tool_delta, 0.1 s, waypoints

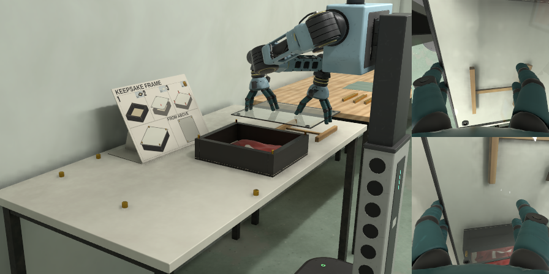R 244 524 2135, 13 99 -9, 81 -16 -56, 112, tips 18 -66 131, 19 66 131, -19 66 131, -19 -66 131. L 442 525 1999, -13 99 9, -81 -15 56, 112, tips 19 66 131, 19 -67 131, -19 -67 131, -19 66 131. Base. Camera 1446, 0 30 96, 100 0 0

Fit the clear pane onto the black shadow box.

R496506501501501500489t500515505i500500500m500500501r500519506 L504508501499500499490t500500500i500524506m500523505r500500500 B500578500
